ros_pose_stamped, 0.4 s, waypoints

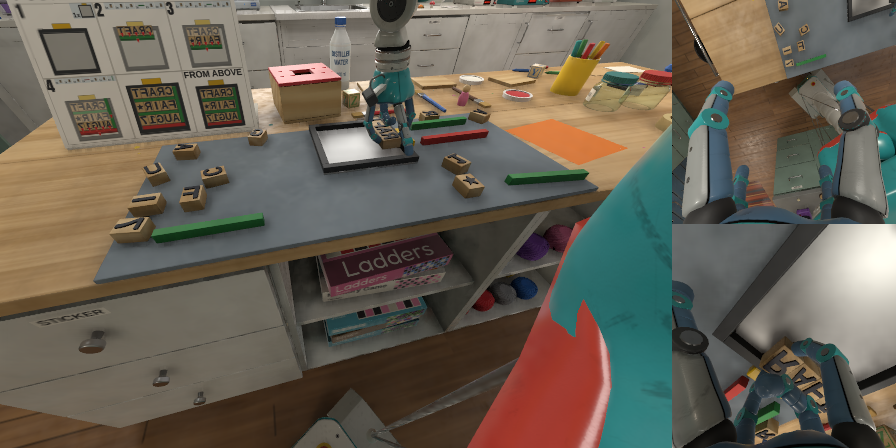R 438 -473 39, -5 -9 -100, 88 -48 0, 68, tips 0 -98 105, 20 0 124, 0 -17 79, -29 0 126. L 488 63 540, -1 0 -100, 0 -100 0, 126, tips 0 73 123, 73 0 123, 0 -73 123, -73 0 123. Base. Head -42 45. Camera 137 -54 276, 53 -47 -71, -67 -74 0
right_pose: {position: {x: 0.4384, y: -0.4730, z: 0.0386}, orientation: {x: 0.858, y: 0.512, z: -0.043, w: 0.024}}
right_gripper: {position: 0.0676}
right_thumb: {thumb_x: 0.0000, thumb_y: -0.0983, thumb_z: 0.1052}
right_index: {index_x: 0.0203, index_y: 0.0000, index_z: 0.1240}
right_middle: {middle_x: 0.0000, middle_y: -0.0172, middle_z: 0.0791}
right_ring: {ring_x: -0.0285, ring_y: 0.0000, ring_z: 0.1260}
left_pose: {position: {x: 0.4879, y: 0.0629, z: 0.5399}, orientation: {x: -1.000, y: -0.001, z: 0.003, w: 0.000}}
left_gripper: {position: 0.1261}
left_thumb: {thumb_x: 0.0000, thumb_y: 0.0727, thumb_z: 0.1231}
left_index: {index_x: 0.0728, index_y: 0.0000, index_z: 0.1231}
left_middle: {middle_x: 0.0000, middle_y: -0.0728, middle_z: 0.1231}
left_ring: {ring_x: -0.0728, ring_y: 0.0000, ring_z: 0.1231}
base: {forward: 0.0000, left: 0.0000, turn_left: 0.000}
head: {pan: -0.732, tilt: 0.784}

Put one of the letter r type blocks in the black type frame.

right_pose: {position: {x: 0.4406, y: -0.4747, z: 0.0389}, orientation: {x: 0.858, y: 0.511, z: -0.043, w: 0.024}}
right_gripper: {position: 0.0678}
right_thumb: {thumb_x: 0.0000, thumb_y: -0.0976, thumb_z: 0.1052}
right_index: {index_x: 0.0051, index_y: 0.0000, index_z: 0.1170}
right_middle: {middle_x: 0.0000, middle_y: -0.0173, middle_z: 0.0789}
right_ring: {ring_x: -0.0143, ring_y: 0.0000, ring_z: 0.1217}
left_pose: {position: {x: 0.4876, y: 0.0629, z: 0.5400}, orientation: {x: -1.000, y: -0.001, z: 0.003, w: 0.000}}
